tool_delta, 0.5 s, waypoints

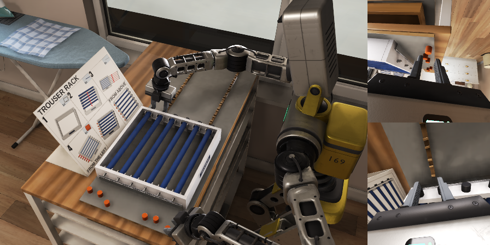R -114 1007 1111, -10 99 4, 91 11 -40, 42. L -52 1003 572, -54 73 42, -62 0 -78, 28. Base. Camera 1063, -1 70 71, 100 2 0

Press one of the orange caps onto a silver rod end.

R498500500500499500500 L509498530500500500500 B500500500
